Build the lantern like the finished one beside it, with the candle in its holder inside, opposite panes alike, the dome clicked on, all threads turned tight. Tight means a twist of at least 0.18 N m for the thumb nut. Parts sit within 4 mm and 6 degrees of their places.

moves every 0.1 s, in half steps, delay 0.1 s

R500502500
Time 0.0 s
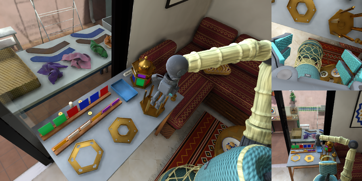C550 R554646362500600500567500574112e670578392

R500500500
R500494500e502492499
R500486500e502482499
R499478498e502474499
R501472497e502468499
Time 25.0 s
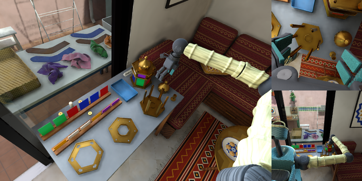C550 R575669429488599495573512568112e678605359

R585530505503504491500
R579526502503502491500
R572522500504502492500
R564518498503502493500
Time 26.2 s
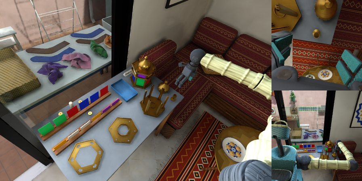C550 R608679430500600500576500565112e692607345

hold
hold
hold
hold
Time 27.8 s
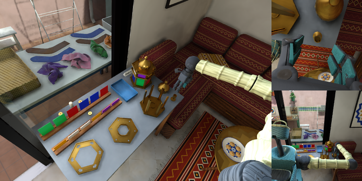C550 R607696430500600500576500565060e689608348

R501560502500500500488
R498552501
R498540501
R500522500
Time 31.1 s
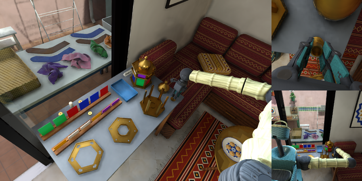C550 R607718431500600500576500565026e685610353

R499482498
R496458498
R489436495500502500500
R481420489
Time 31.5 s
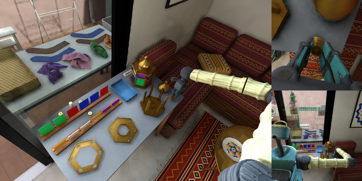C550 R607712431500600500576500565026e687609351

R471412486500504500500
R463408481500506500500
R458408477499506498500
R456408477499506498500
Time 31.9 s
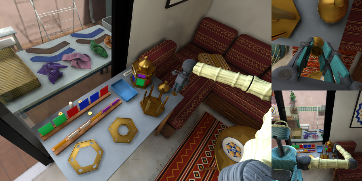C550 R601692428500600500578500562026e688608349

R448412477500506500500
R441418472498506501500
R429436466498506501500
R418456461500506500500
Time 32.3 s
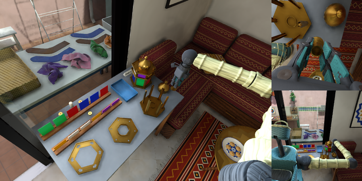C550 R590673422500600500581500558026e685607352

R416478460499506498500
R419496463499506498500
R429506466498504501500
R443508473499504503500
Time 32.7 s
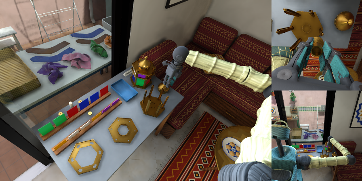C550 R572669413501600500584499555026e677605360

R459508479
R469508487500502500500
R482512495
R494516499
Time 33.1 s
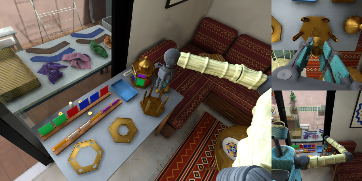C550 R562670408501600501585499553026e673604363

R502510499
hold
R494496494
R492496496500500500500
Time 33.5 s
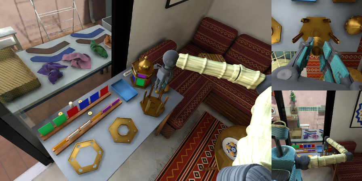C550 R563673409500600500585500553026e673604363

hold
R498500497
R502520496
R503542498
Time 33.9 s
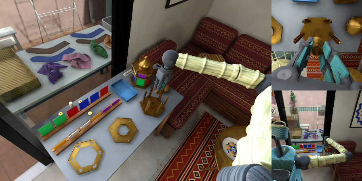C550 R561673408500600500585500553026e672604363

R503560501
R503570501
R502576499
R499580496
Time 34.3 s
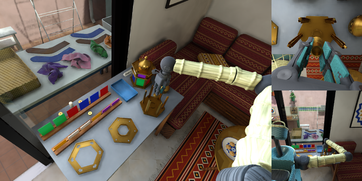C550 R562685408500600499585500553026e672606364

R497582495
R496576498
R498560497
R501542497e495512503
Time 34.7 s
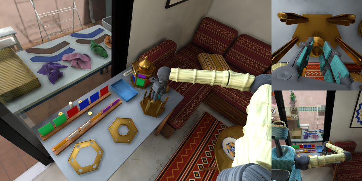C550 R562705408500600499585500553026e667608367

R502528499e498510501
R502522499e498506501
R499518498e495502503
R498518497e495504503
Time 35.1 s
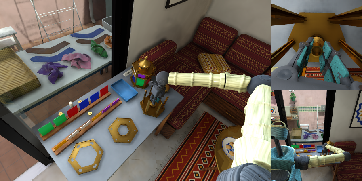C550 R562712408500600500585500553026e666610368

R497508499
R499502498
hold
hold
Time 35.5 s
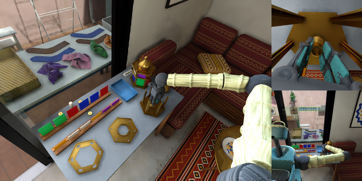C550 R562714408500600500585500553026e666610368

R500498500500500500514
hold
R499498498
hold
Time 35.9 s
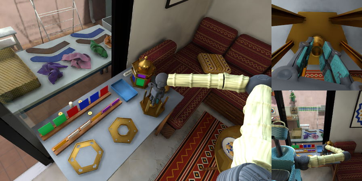C550 R562714408500600500585500553026e666610368

hold
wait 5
R500498500
hold
hold
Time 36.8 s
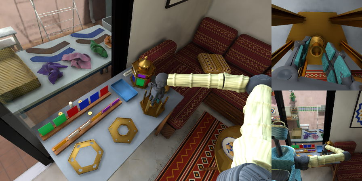C550 R562714408500600500585500553040e666610368

hold
R499476498
R499450498
R499428498
R499418498
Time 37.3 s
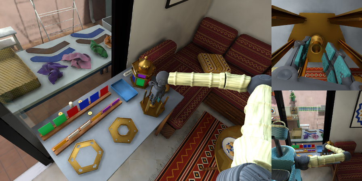C550 R562707408500600500585500553040e669608366

R499412498
R499412498
R497418499
R493428500
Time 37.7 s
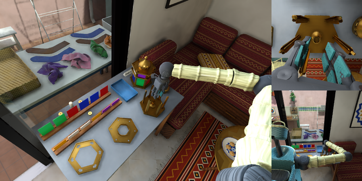C550 R562687408500600500585500553040e672605364

R482442498
R471456496e483496514
R458470495e471498522
R445484494
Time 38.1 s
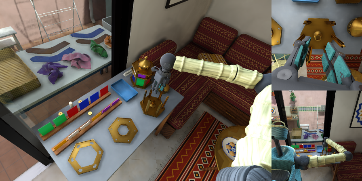C550 R558676408500600500585500553040e669604366

R428494493
R414502490
R403508488
R396510488e415496545
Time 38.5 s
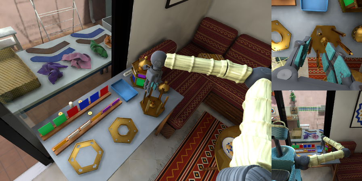C550 R541675406500600500585500553040e653601375

R393510488e406500544
R393516488e401498540
R393518488e401502535
R395518486e402502530
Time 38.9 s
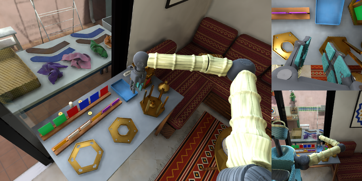C550 R517678404501600500585500553040e631601384

R393520485e401502525
R393522488e396508521
R393524488e396510517
R396524488e400514512
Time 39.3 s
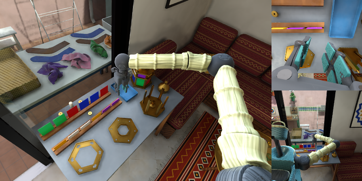C550 R493683401501600499585500553040e608603389

R397522490e404514507
R397522490e396514503
R396522488e395512498
R395526486e398516491
